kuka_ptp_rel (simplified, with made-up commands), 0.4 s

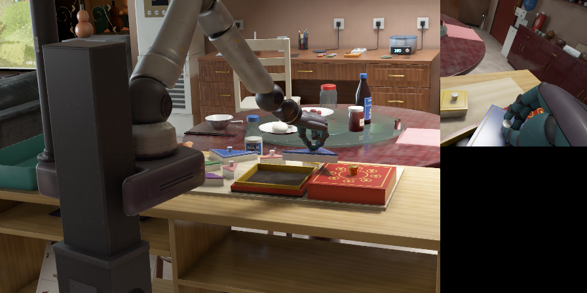R joints -12 51 -21 98 21 -16 26, 680 -66 127, 34 9 -94, 76 -62 22, 3, tips 13 37 124, 24 60 126, 6 50 122, -11 42 56, -22 42 51. Torso joints 760. Base. Camera -996 -1000 639, 77 58 -26, 59 -80 -5

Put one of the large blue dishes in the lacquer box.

PTP_REL {A1 -11.53, A2 -3.61, A3 -2.41, A4 14.32, A5 6.17, A6 -8.13, A7 1.83}
GRIP(0.0)
SET_thumb({thumb_x 1.0, thumb_y -0.6, thumb_z 0.1})
